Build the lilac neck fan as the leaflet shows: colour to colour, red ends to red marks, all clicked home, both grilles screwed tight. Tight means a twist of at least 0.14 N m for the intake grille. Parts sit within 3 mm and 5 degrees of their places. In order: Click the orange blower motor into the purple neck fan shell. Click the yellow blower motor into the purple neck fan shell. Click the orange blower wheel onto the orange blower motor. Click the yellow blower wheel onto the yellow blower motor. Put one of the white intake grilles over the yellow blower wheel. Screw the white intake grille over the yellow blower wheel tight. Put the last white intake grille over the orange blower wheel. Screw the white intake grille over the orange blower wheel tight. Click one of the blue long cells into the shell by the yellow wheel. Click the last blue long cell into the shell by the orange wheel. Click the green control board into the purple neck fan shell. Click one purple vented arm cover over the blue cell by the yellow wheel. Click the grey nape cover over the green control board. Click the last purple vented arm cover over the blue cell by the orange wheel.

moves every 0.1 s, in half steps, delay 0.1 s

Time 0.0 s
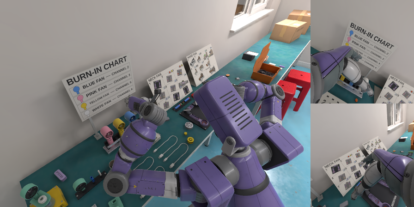C541 R566642445430562536534485593096t515488623i521606624m504606625r487607622e658642428 L479622403515550585598504480096t515512623i521394624m504394625r487393622e460653320

hold
R500496500 L500496500
R500488500e495500503 L500488498e502498511
R500476498e493494504 L500476498e502492517
R500466498e491486504 L500466498e505484522
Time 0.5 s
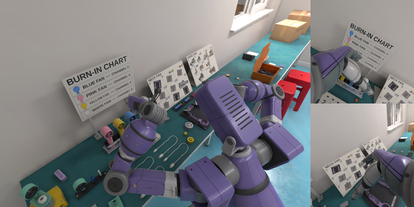C541 R566640445430562535534485593096t515488623i521606624m504606625r487607622e657642428 L479620403515550586598504480096t515512623i521394624m504394625r487393622e460653321

R500458498e493476503 L500458500e506472518
R500450500e494468501 L502450500e507464516
R500442500502500500500e492460500 L502442500502500500500e508458520
R500444500e494460499 L500444500e507460516
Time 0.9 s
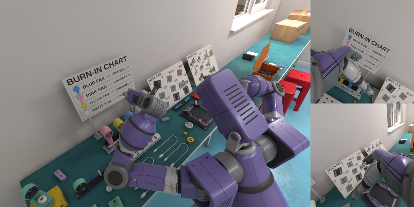C541 R567631445430562535534485593096t515488623i521606624m504606625r487607622e656637428 L480611403515550586598504480096t515512623i521394624m504394625r487393622e461648325

R500452500e497462497 L500452500e506462510
R500454500e497462497 L500454498e506460508
R500450500e499458496 L500450498e506458508
R500452500e499458496 L500452500e506458508
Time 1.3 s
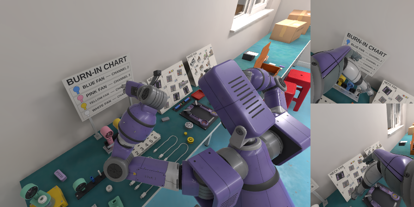C541 R567620445430562536534484593096t515488623i521606624m504606625r487607622e654629428 L480600403515549586598505480096t515512623i521394624m504394625r487393622e462639327

R500456498e499460496 L500456500e505460503
R500456498e499460496 L500456500e505460503
R500456500e499462496 L500456500e505462503
R500458500e501462494 L500458500e505464503
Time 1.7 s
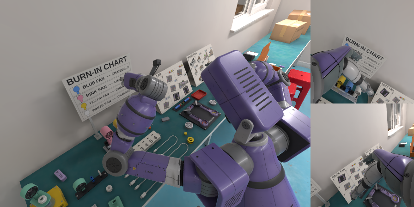C541 R567612445430562536534484593096t515488623i521606624m504606625r487607622e654620427 L480591403515549586598505480096t515512623i521394624m504394625r487393622e463631328

R500460500e501462494 L500458498e506464501
R500458500e502462492 L500458498e508464502
R500452498e502456492 L502454499e508460500
R502452499e505454489 L500454500e509458498
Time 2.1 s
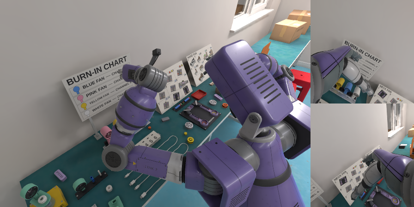C541 R567602445430562536534484593096t515488623i521606624m504606625r487607622e654612426 L480581402515549586598505480096t515512623i521394624m504394625r487393622e465623329

R500450500e505452487 L500450500e511456498
R500454500e505454487 L500454500e511458498
R500460500e505458487 L500458500e513464497
R500466502e508462483 L500466502e514470493
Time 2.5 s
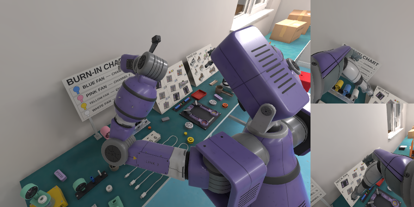C541 R567592444430562536534484593096t515488623i521606624m504606625r487607622e655603424 L480572402515549586598505480096t515512623i521394624m504394625r487393622e467614329

R500474502e510464482 L499474504e515474489
R497486503e507478487 L499488506e513488497
R497500503498500500500e501496494 L497500505498500500500e511502507
R499506504 L497506503e506506510
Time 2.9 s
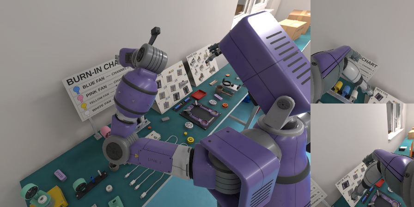C541 R566588445430562536534485593096t515488623i521606624m504606625r487607622e657596420 L480568403515549586598505480096t515512623i521394624m504394625r487393622e470609327

hold
hold
hold
hold
